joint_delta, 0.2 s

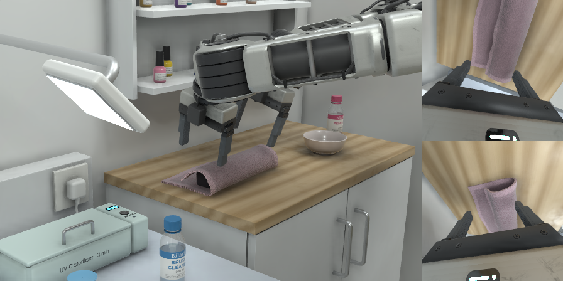R joints 82 39 -95 98 -107 67 -22, 507 -133 906, 26 14 -96, -96 13 -24, 94. L joints 77 25 -86 84 -107 71 -37, 530 50 906, 22 -19 -96, -96 12 -25, 94. Torso joints 435. Base. Camera -122 1128 1274, 49 -83 -27, -86 -51 2

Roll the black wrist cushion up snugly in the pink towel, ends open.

R485524478584394478588500 L481539481595417460575500 B500500500
